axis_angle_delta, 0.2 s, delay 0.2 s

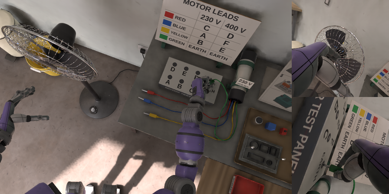R 699 -576 98, 49 -80 -36, 86 51 2, 4, tips 16 32 125, 16 57 126, 6 45 63, -10 44 56. L 490 79 350, 49 -72 -49, -81 -58 4, 96, tips 15 12 123, 21 -106 124, 4 -106 125, -13 -107 122. Base. Camera 352 -292 1132, 24 1 -97, 8 -100 1

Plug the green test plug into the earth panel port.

right position: 0.0 0.1 -1.4; gripper: 0.0; thumb: 0.1 1.9 -0.7; index: 0.3 -1.9 -0.8; ring: 0.0 0.0 0.0
left position: 0.0 0.0 0.0
base: 0.0 0.0 0.0
